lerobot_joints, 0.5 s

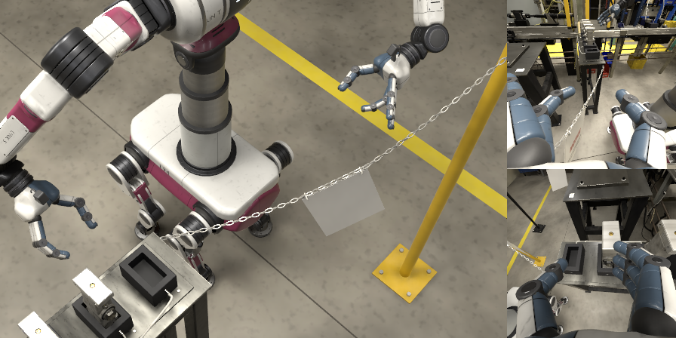R joints 139 39 -78 112 -89 86 116, 284 -625 233, 80 12 -58, 12 -99 -4, 70, tips 0 -47 145, 23 41 146, 0 41 146, -23 41 146. L joints 120 33 23 98 37 -59 -49, 479 82 255, -15 -94 -30, -98 18 -5, 63, tips 0 48 145, 23 -103 129, 0 -33 147, -23 -103 129. Torso joints 327. Camera 1008 -914 1552, -36 43 -83, 73 68 4
{"right_j1.pos": 139.3, "right_j2.pos": 39.1, "right_j3.pos": -77.6, "right_j4.pos": 112.5, "right_j5.pos": -89.0, "right_j6.pos": 86.1, "right_j7.pos": 116.3, "right_grip.pos": 56, "right_thumb_x.pos": 0.0, "right_thumb_y.pos": -46.8, "right_thumb_z.pos": 144.9, "right_index_x.pos": 23.0, "right_index_y.pos": 40.9, "right_index_z.pos": 146.5, "right_middle_x.pos": 0.0, "right_middle_y.pos": 40.9, "right_middle_z.pos": 146.5, "right_ring_x.pos": -23.0, "right_ring_y.pos": 40.9, "right_ring_z.pos": 146.5, "left_j1.pos": 120.3, "left_j2.pos": 32.5, "left_j3.pos": 23.2, "left_j4.pos": 98.1, "left_j5.pos": 37.4, "left_j6.pos": -58.6, "left_j7.pos": -48.8, "left_grip.pos": 50, "left_thumb_x.pos": 0.0, "left_thumb_y.pos": 47.6, "left_thumb_z.pos": 145.1, "left_index_x.pos": 23.0, "left_index_y.pos": -102.9, "left_index_z.pos": 129.0, "left_middle_x.pos": 0.0, "left_middle_y.pos": -33.0, "left_middle_z.pos": 146.7, "left_ring_x.pos": -23.0, "left_ring_y.pos": -102.9, "left_ring_z.pos": 129.0, "t1.pos": 326.6}

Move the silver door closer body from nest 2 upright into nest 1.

{"right_j1.pos": 136.7, "right_j2.pos": 38.7, "right_j3.pos": -74.5, "right_j4.pos": 109.3, "right_j5.pos": -82.8, "right_j6.pos": 79.3, "right_j7.pos": 120.4, "right_grip.pos": 45, "right_thumb_x.pos": 0.0, "right_thumb_y.pos": -41.5, "right_thumb_z.pos": 145.7, "right_index_x.pos": 23.0, "right_index_y.pos": 40.4, "right_index_z.pos": 147.0, "right_middle_x.pos": 0.0, "right_middle_y.pos": 40.4, "right_middle_z.pos": 147.0, "right_ring_x.pos": -23.0, "right_ring_y.pos": 40.4, "right_ring_z.pos": 147.0, "left_j1.pos": 120.2, "left_j2.pos": 32.5, "left_j3.pos": 23.2, "left_j4.pos": 98.0, "left_j5.pos": 37.4, "left_j6.pos": -58.7, "left_j7.pos": -48.8, "left_grip.pos": 28, "left_thumb_x.pos": 0.0, "left_thumb_y.pos": 28.4, "left_thumb_z.pos": 145.1, "left_index_x.pos": 23.0, "left_index_y.pos": -102.2, "left_index_z.pos": 128.7, "left_middle_x.pos": 0.0, "left_middle_y.pos": -22.9, "left_middle_z.pos": 146.7, "left_ring_x.pos": -23.0, "left_ring_y.pos": -102.2, "left_ring_z.pos": 128.7, "t1.pos": 326.6}
